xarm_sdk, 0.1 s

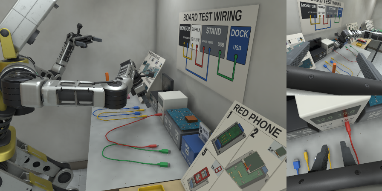R 575 -131 90, 42 -14 -90, -32 -95 0, 29. L 443 298 360, 34 -94 -7, -93 -33 -13, 110. Base. Camera 87 -961 480, 46 82 -34, 87 -49 0
right.set_servo_cartesian([574.9, -130.8, 90.3, -179.9, -26.2, -18.9])
right.set_gripper_position(226)
left.set_servo_cartesian([443.3, 297.7, 359.6, -118.0, -81.5, -132.1])
left.set_gripper_position(850)
base.move(0.0, 0.0, 0.0)

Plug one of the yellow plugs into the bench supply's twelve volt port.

right.set_servo_cartesian([569.8, -96.9, 80.3, -180.0, -26.7, -19.9])
right.set_gripper_position(249)
left.set_servo_cartesian([443.3, 297.9, 359.5, -118.0, -81.5, -132.1])
